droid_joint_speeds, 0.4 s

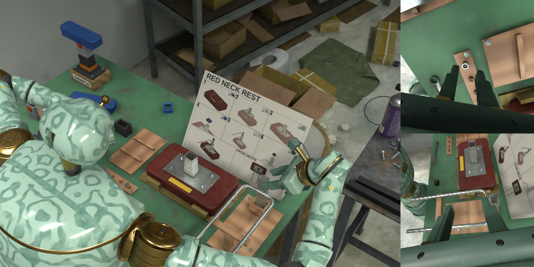R joints 66 63 -41 90 -97 115 -104, 470 -295 261, -7 74 -67, 100 9 -1, 47. L joints 101 68 -117 132 -130 84 100, 346 286 61, 1 -1 -100, 85 -53 1, 28. Torso joints 323. Base. Camera -290 -664 1298, 54 44 -72, 61 -79 -2

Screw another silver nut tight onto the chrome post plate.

[0.00, 0.00, 0.00, 0.00, 0.00, 0.00, 0.00, 0.58, -0.03, -0.01, 0.00, -0.01, -0.04, -0.01, 0.08, 0.71, 0.000, 0.000, 0.000, 0.000]
